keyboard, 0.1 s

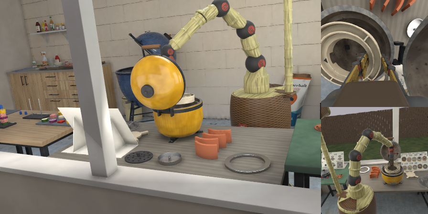R 17 434 1821, -3 100 -6, -43 -7 -90, 42. Base. Camera 671, -3 25 97, 99 11 0

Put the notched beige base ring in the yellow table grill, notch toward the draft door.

> d1 f12 s1 x9
